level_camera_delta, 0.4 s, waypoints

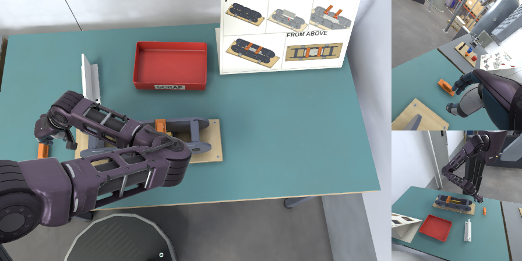R -389 869 286, 0 100 0, -100 0 -7, 26, tips 13 20 105, 20 58 105, 6 59 105, -8 34 55, -18 33 50. Base. Camera 1006, -1 94 34, 100 1 0

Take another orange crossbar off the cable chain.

R656469510500500500499t500500500i500500500m500500500r500500500l500500500 B500500500
